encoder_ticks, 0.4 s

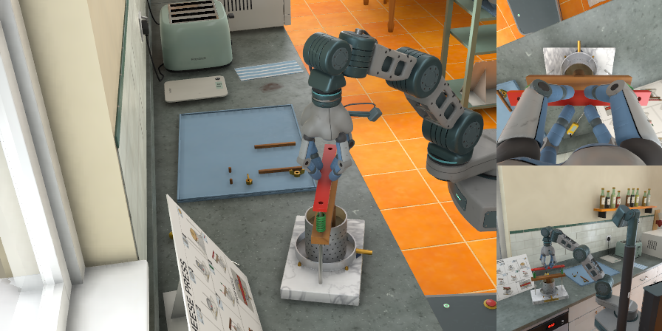R joints -26 -12 32 40 0 108 4, 550 340 1171, 0 0 -100, 83 56 0, 31, tips 0 -25 156, 25 0 157, 0 25 157, -25 0 157. Torso joints 596. Base. Camera 664 1515 1927, 4 -85 -53, -100 -1 -6
1748,1916,2415,2500,2048,3274,2088,31,0,-25,156,25,0,157,0,25,157,-25,0,157,596,0,0,2048

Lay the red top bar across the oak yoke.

1761,1900,2398,2550,2045,3242,2095,16,0,-7,147,-3,0,141,0,-3,141,3,0,141,596,0,0,2048
